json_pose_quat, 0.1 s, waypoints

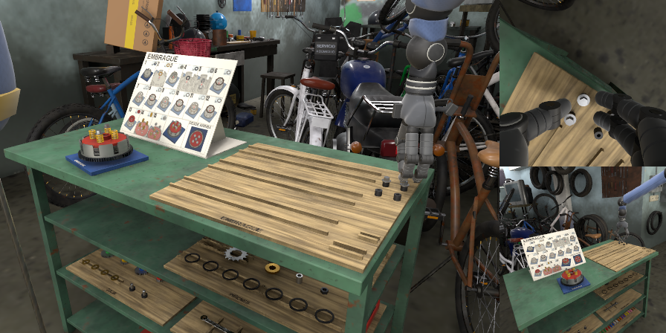R 730 -649 62, 1 0 -100, -98 -19 -1, 31, tips 0 -27 177, 15 26 178, -15 26 178. Base. Camera -170 -511 403, 90 24 -37, 25 -97 0
{"arm": {"position": [0.730, -0.649, 0.062], "rotation": [0.002, -0.770, 0.638, -0.002], "gripper": 0.031, "thumb": [0.000, -0.027, 0.177], "index": [0.015, 0.026, 0.178], "middle": [-0.015, 0.026, 0.178]}, "base": [0.000, 0.000, 0.000]}

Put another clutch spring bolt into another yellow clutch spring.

{"arm": {"position": [0.731, -0.648, 0.057], "rotation": [0.000, -0.766, 0.643, -0.002], "index": [0.015, 0.027, 0.178]}, "base": [0.000, 0.000, 0.001]}
